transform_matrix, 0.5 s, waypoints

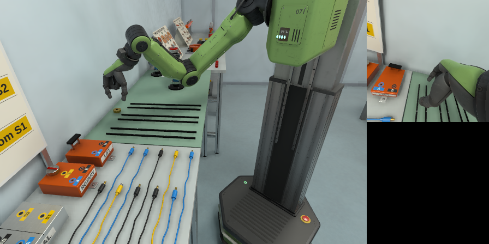R 545 -403 991, 13 7 -99, 34 -94 -2, 32, tips 15 15 124, 15 79 126, 6 43 74, -10 40 66. Base. Camera 854 305 1303, -57 -64 -51, -73 68 -4
matrix: 0.930 0.342 0.132 0.545 0.335 -0.939 0.072 -0.403 0.149 -0.023 -0.989 0.991; gripper: 0.032; thumb: 0.015 0.015 0.124; index: 0.015 0.079 0.126; middle: 0.006 0.043 0.074; ring: -0.010 0.040 0.066
base: 0.000 0.000 0.000

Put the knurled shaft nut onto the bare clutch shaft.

matrix: 0.985 -0.156 -0.071 0.447 -0.160 -0.985 -0.065 -0.565 -0.060 0.075 -0.995 0.923; thumb: 0.015 0.014 0.124; middle: 0.006 0.043 0.075
